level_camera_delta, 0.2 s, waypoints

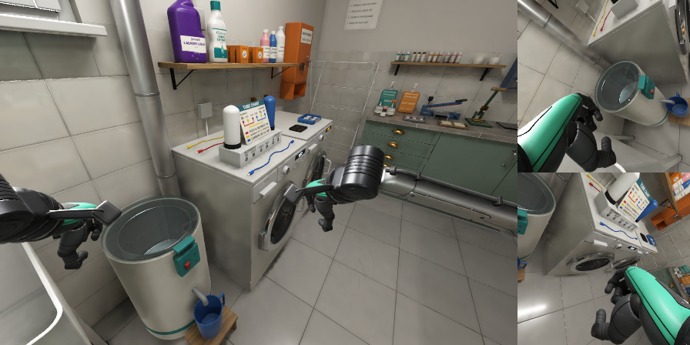R 154 336 360, 17 98 4, -21 -1 98, 17, tips 17 24 106, 17 69 108, 6 43 74, -10 40 66, -21 39 59. L -324 336 259, -17 99 -4, 21 0 -98, 17, tips 17 -24 106, 17 -69 107, 6 -44 74, -10 -40 66, -21 -39 60. Base. Camera 451, 1 50 86, 100 -3 0

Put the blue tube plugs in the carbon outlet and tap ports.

R500500501500500500499t500500500i500500500m500500500r500500501l500500499 L499500501500500500501t500500500i500500500m500500501r500500500l500499500 B560392558
